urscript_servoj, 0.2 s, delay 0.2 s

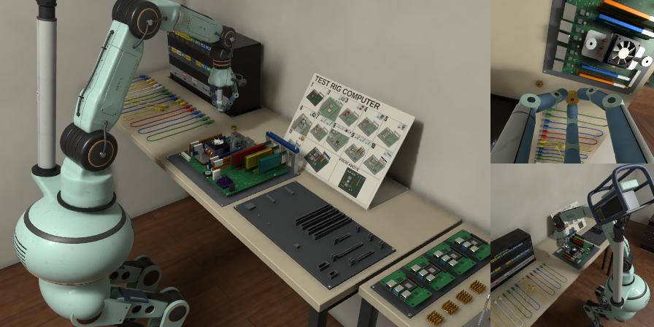R joints -12 15 92 -2 62 -153, 474 96 139, 0 1 -100, -97 25 0, 17, tips 0 -17 146, 15 8 147, -14 8 146. Torso joints 156. Base. Camera -409 -1246 891, 50 69 -52, 81 -59 0
servoj([-0.2009, 0.2575, 1.6022, -0.0360, 1.0901, -2.6760])
rq_move(225)
set_thumb([0.000, -0.017, 0.146])
set_index([0.015, 0.008, 0.147])
set_middle([-0.014, 0.008, 0.146])
set_torso([0.156])
set_base([0.000, 0.000, 0.0000])

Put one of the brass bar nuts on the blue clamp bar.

servoj([-0.0054, 0.3283, 1.4806, -0.0002, 1.1311, -2.8034])
rq_move(251)
set_thumb([0.000, -0.010, 0.143])
set_index([0.007, 0.003, 0.143])
set_middle([-0.006, 0.003, 0.142])
